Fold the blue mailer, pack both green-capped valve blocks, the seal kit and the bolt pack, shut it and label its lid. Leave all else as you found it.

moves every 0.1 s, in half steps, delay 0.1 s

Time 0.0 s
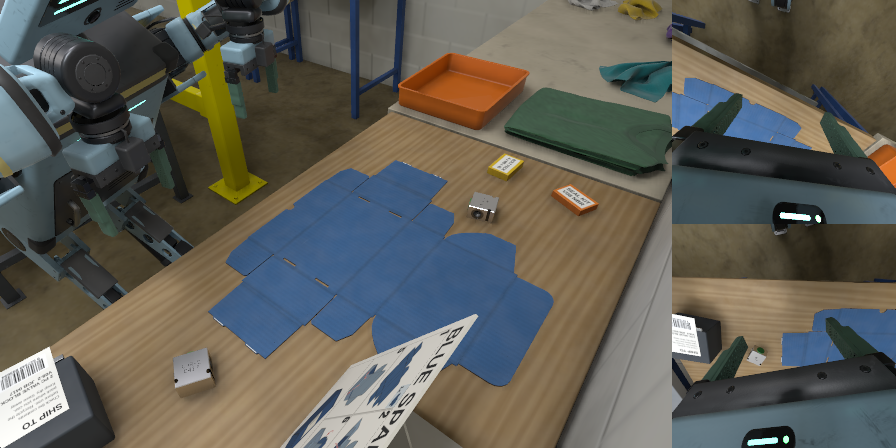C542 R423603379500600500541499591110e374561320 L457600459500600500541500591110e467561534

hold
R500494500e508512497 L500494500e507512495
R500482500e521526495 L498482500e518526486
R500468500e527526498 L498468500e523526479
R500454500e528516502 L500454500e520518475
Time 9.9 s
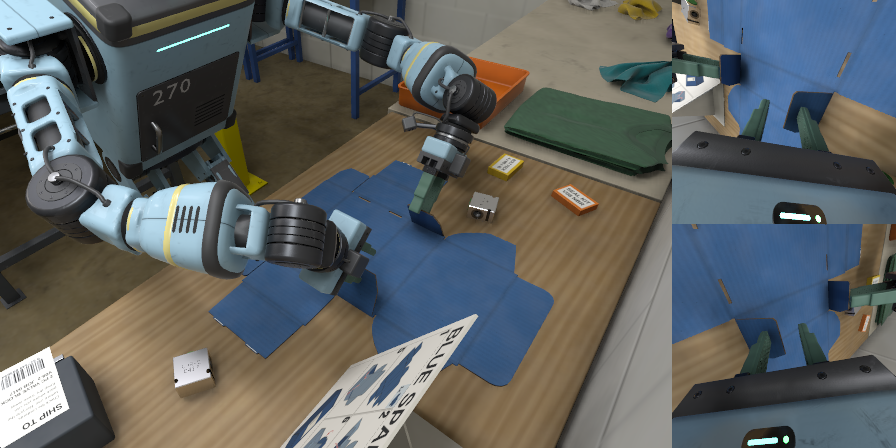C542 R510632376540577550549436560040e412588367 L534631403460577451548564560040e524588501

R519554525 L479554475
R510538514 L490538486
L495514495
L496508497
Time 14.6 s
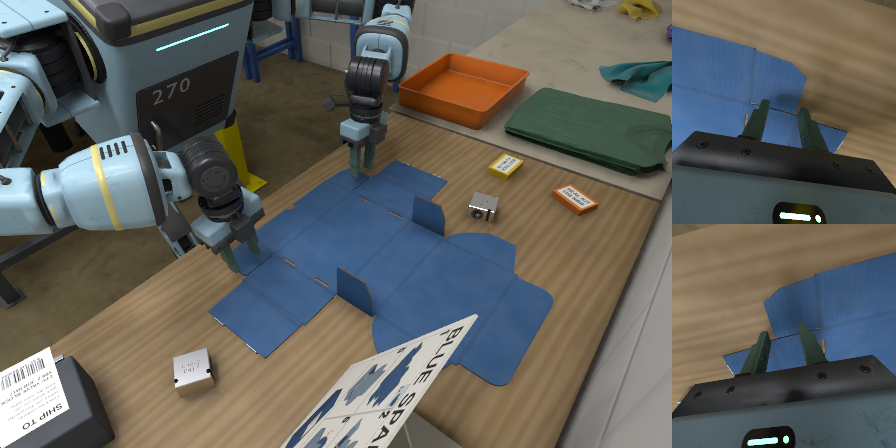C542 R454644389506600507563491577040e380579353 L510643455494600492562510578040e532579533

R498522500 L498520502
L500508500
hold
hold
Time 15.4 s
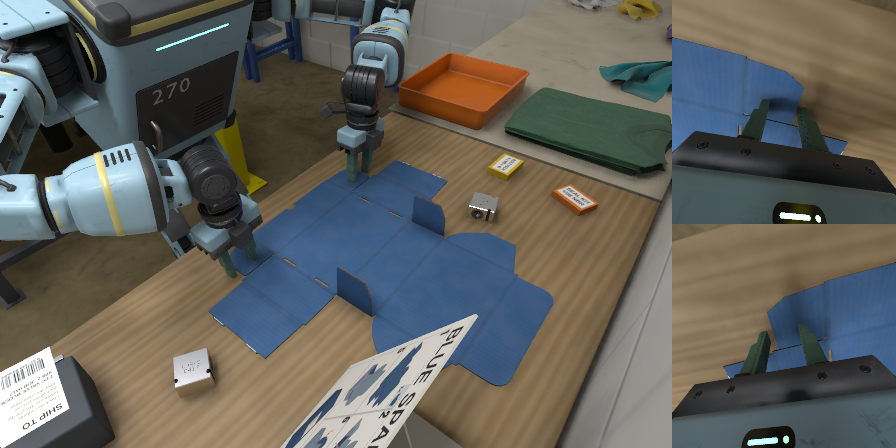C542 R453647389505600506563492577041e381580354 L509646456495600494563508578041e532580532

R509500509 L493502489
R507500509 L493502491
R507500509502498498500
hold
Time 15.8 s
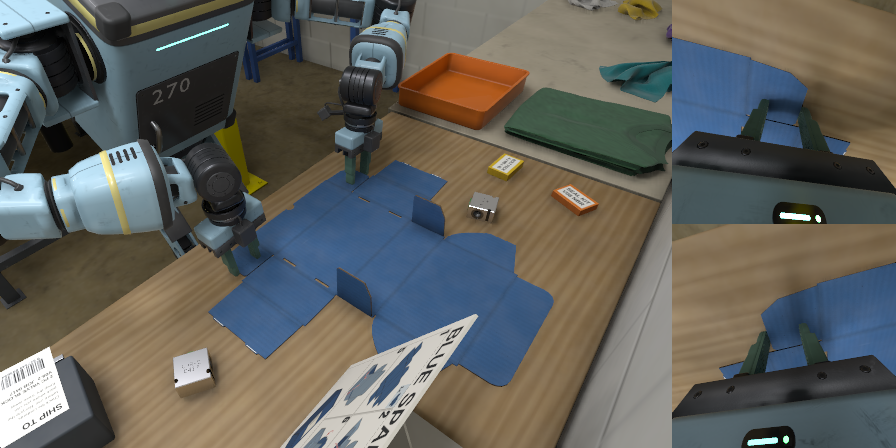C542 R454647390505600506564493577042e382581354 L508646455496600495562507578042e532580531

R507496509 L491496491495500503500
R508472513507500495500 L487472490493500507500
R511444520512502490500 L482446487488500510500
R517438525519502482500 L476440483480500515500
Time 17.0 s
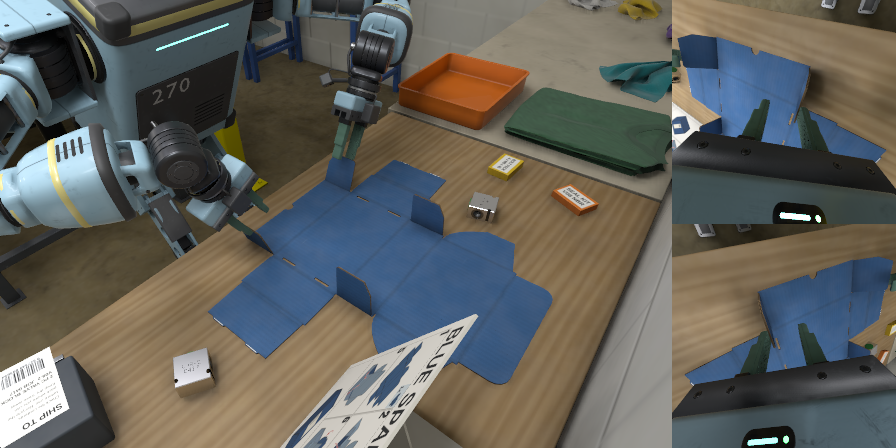C542 R462627400533586539555449566040e370580353 L500626446469586459553552567040e531580544

R536532543516500488500e520528505 L462530454486500514500
R540538544509500493500 L463538450491500507500
R537538542 L466538457
R528550534500500498500 L472550466498500502500
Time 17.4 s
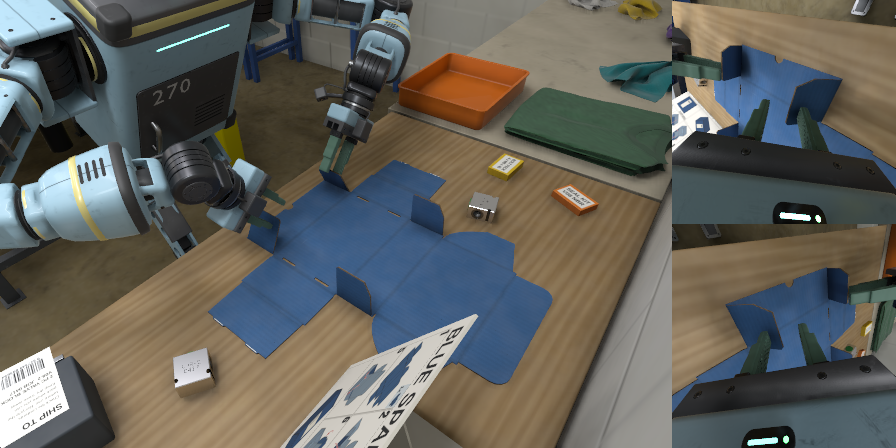C542 R468631408540578549550437559040e374586354 L493630438460577451548563561040e531586539

R521556525 L479554475
R510538514 L490538486
R503512505
R500500500 L500504498
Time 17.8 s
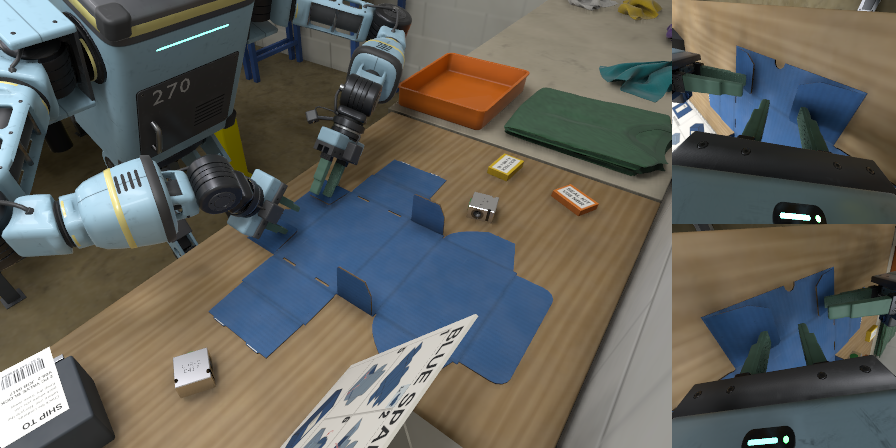C542 R473640414541577549549436559040e380591356 L488639432460577450547564560040e530591534

hold
hold
hold
hold
R500502500500500502500 L500502500502500498500
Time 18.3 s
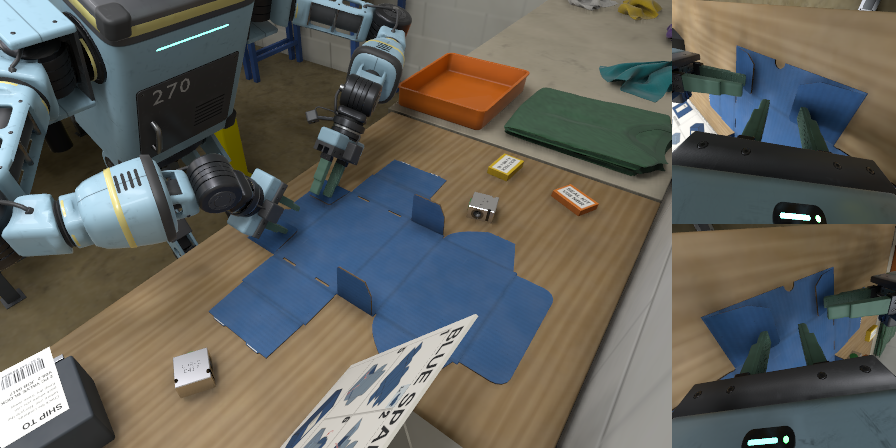C542 R473640414541577549549436559040e380591356 L488639431460577450547564560040e530591533

L500504498503500496500
R500502500500500502500
hold
hold
hold
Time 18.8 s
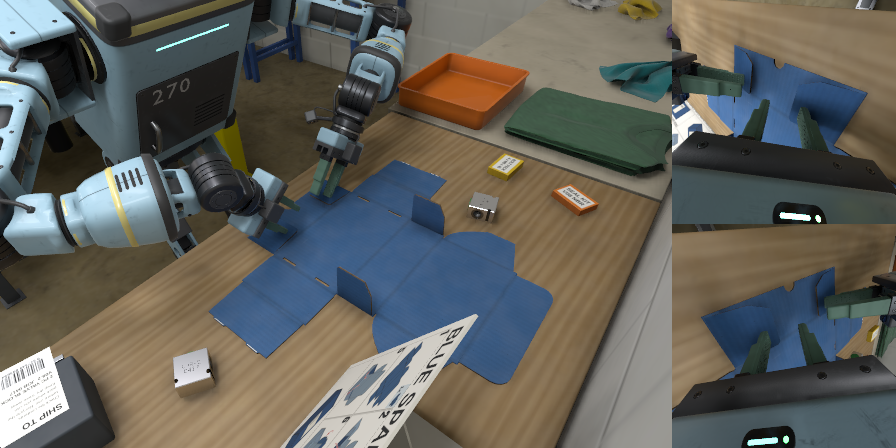C542 R473640414540578548550437559040e381591356 L488640431461578451548563561040e530591533

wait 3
R498500500498500502500 L500500500502500498500
R495486495491500509500 L503488505511500491500
R491472491481500518500 L507472509520500485500
R486462482475500521500 L514464516523500481500
R481464475473500520500 L519466523525500479500
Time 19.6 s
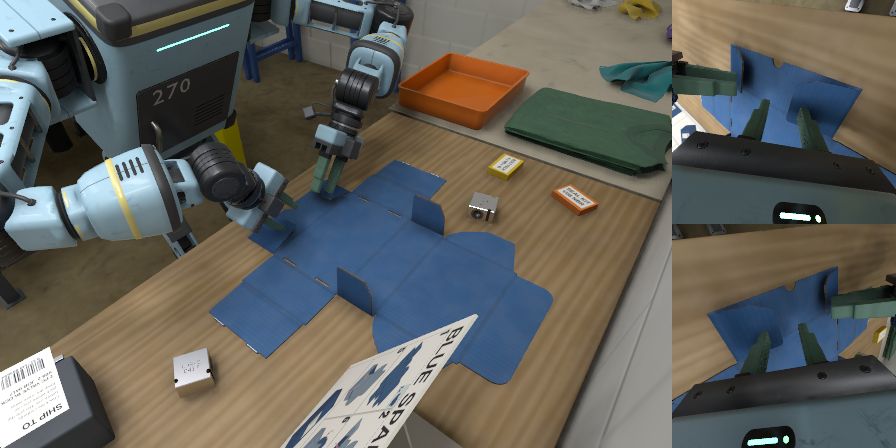C542 R473638414537581545553442562040e384587355 L489638432464582455551557564040e531587529

R476470468475500521500 L524472530527500480500
R474478468477500519500 L526478532525500481500
R483488479486500512500 L517490523516500488500
hold
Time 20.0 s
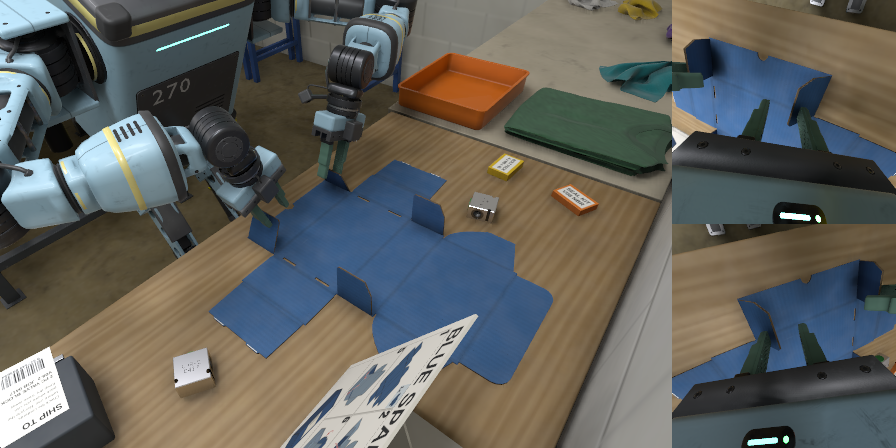C542 R468631407522594526560466572040e388579355 L494631438479594473558534574040e532578525

L500500500
hold
hold
hold
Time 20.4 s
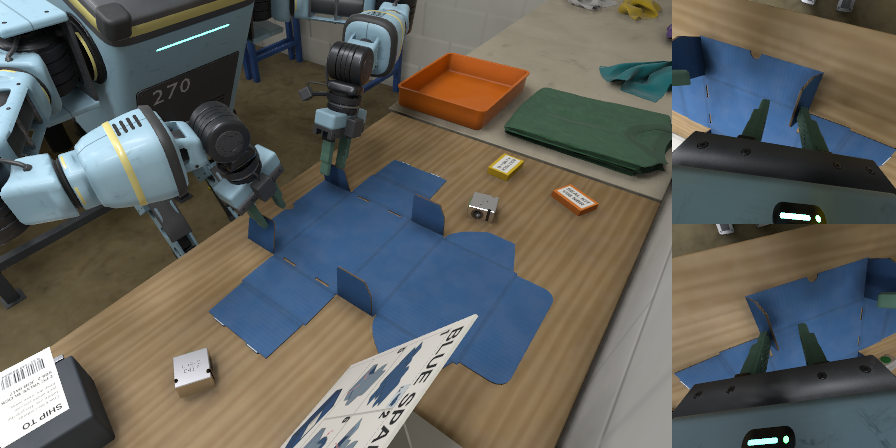C542 R467631406520595524561468573040e388578355 L494630439481595476559531575040e532577525

R492504499486500496497 L523488491507500495531
R486506496475502490500 L547476482516500488540
R482504496469504488500 L566484475521502483540
R482504496470504486500e498486498 L574504474523502481540
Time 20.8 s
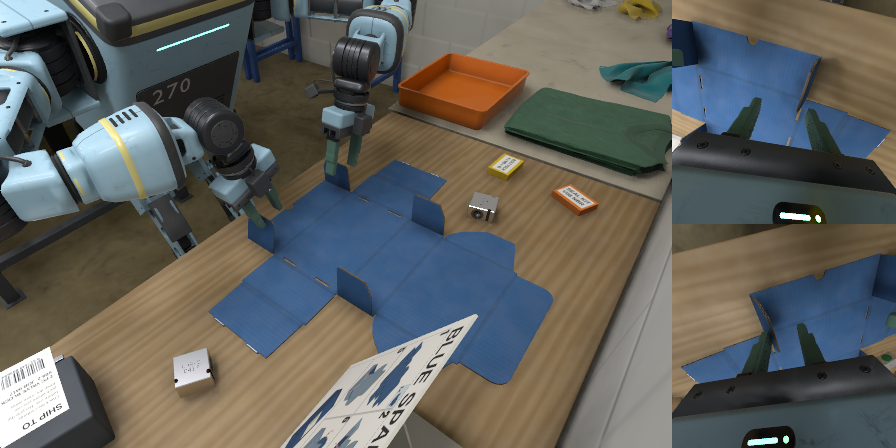C542 R465631406525596513560474575037e388577355 L501627437486598483560522577069e532574521

R484502496470504486500 L581514471523500481526e488478442
R485502494469504488496 L579518471523500481515
R484502496469504488500 L562538472516500486500
R482502496470504486497 L546562476509500491500
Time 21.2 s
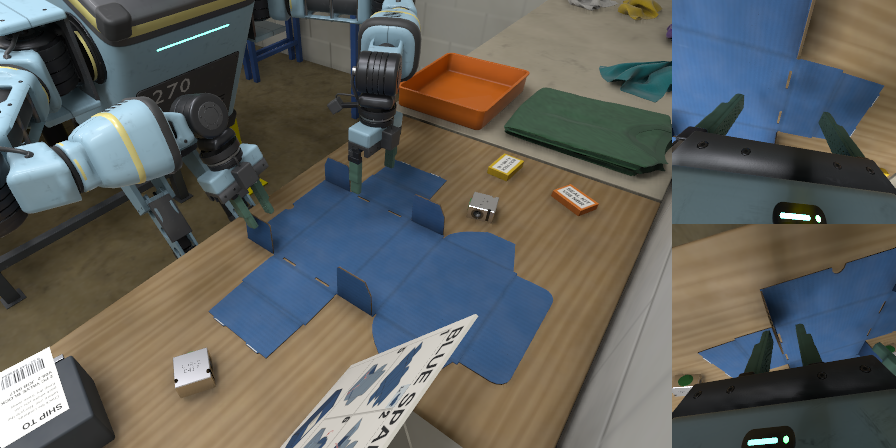C542 R462632405533594493561485578033e389575354 L515629431498600498562503578106e529570509

R484502496470504486500 L529574484
R486504496471504488494 L513570492
R491510495475504490500 L505558497
R497514492483502494500 L502542500
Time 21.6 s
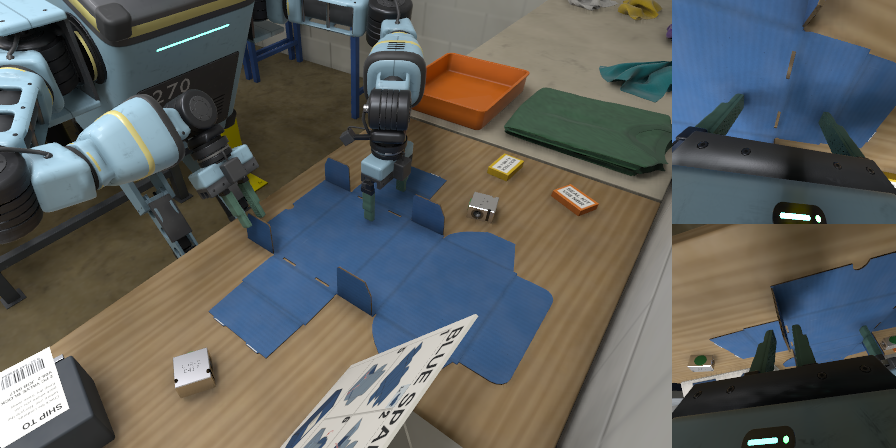C542 R458633404543585470562497578024e392577356 L522645428501600502562498578106e526576502

R501512494490502497500 L500526500
hold
R502502498500500500500
hold
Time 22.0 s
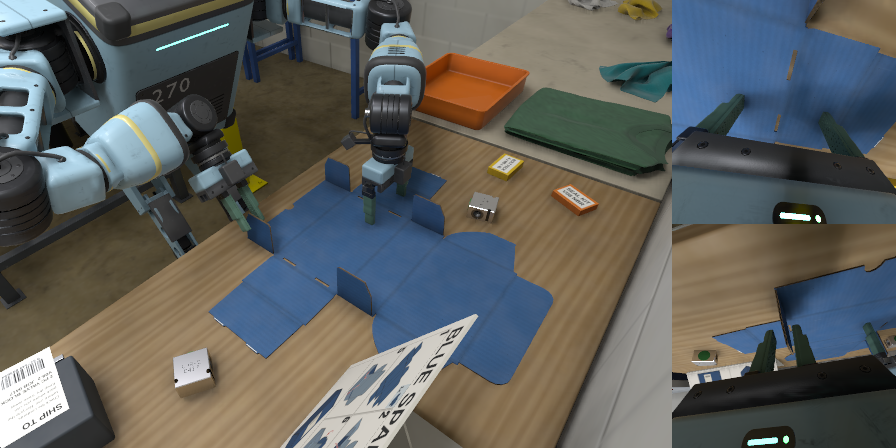C542 R458635403544582464563500577024e395579357 L523646427500600500562500578105e526578503

R502500498500500500476 L500526502
L500532502
R503502496 L500540502
L500542502
R503502494502500502500
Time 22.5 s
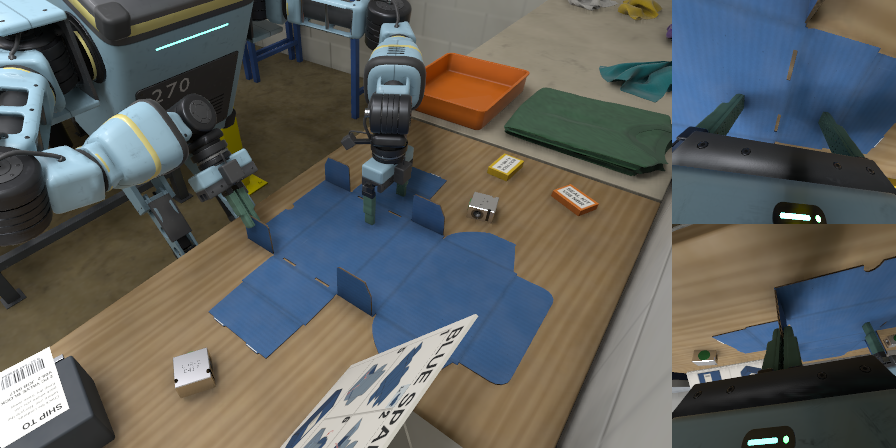C542 R458634404545582464563500578002e395579357 L523646427500600499562500578105e526579503

R507498491510500512500
R514492486517500523500
R517492482522502529500
R519492480522502529500
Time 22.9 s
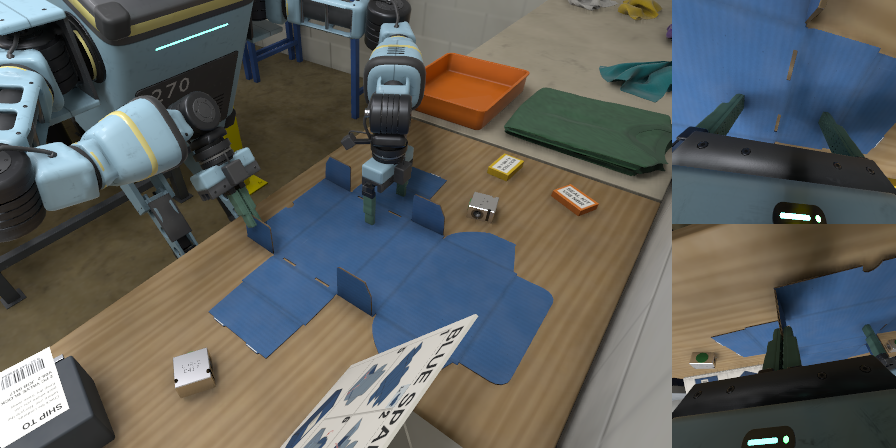C542 R459633403538588470562499578002e394576356 L523646427500600499562500578105e526579503

R521494479520502527500
R523496479520502527500
R523498477520502527500
R523500477520502527500
